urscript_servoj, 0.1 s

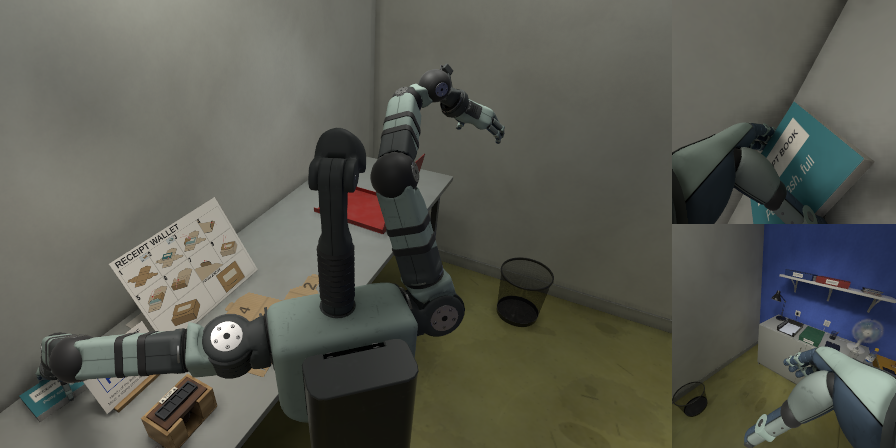R joints 167 -17 -35 77 55 -64 57, 391 -447 608, 49 -37 -79, -62 -79 -2, 81, tips 13 -10 103, 18 89 104, 3 90 105, -11 90 102. L joints 111 84 31 65 25 5 -65, 379 711 10, -10 10 -99, -78 -63 1, 81, tips 13 21 98, 18 -96 100, 4 -94 103, -11 -94 100. Torso joints 735. Base. Camera -582 139 1061, 81 -18 -56, -23 -97 -3
servoj([2.9189, -0.2927, -0.6105, 1.3384, 0.9550, -1.1168, 0.9923]) # right
rq_move(0) # right
set_thumb([0.013, -0.010, 0.103]) # right
set_index([0.018, 0.089, 0.104]) # right
set_middle([0.003, 0.090, 0.105]) # right
set_ring([-0.011, 0.090, 0.102]) # right
servoj([1.9373, 1.4611, 0.5349, 1.1301, 0.4443, 0.0900, -1.1374]) # left
rq_move(0) # left
set_thumb([0.013, 0.021, 0.098]) # left
set_index([0.018, -0.096, 0.100]) # left
set_middle([0.004, -0.094, 0.103]) # left
set_ring([-0.011, -0.094, 0.100]) # left
set_torso([0.735])
set_base([0.000, 0.000, 0.0000])

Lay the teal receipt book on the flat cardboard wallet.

servoj([2.9207, -0.2915, -0.6111, 1.3391, 0.9545, -1.1160, 0.9915]) # right
servoj([2.0146, 1.4999, 0.5536, 1.1542, 0.5117, 0.1232, -1.1978]) # left
set_thumb([0.010, 0.014, 0.100]) # left
set_index([0.017, -0.077, 0.106]) # left
set_middle([0.004, -0.083, 0.105]) # left
set_ring([-0.010, -0.087, 0.102]) # left
set_base([0.000, 0.000, -0.0001])
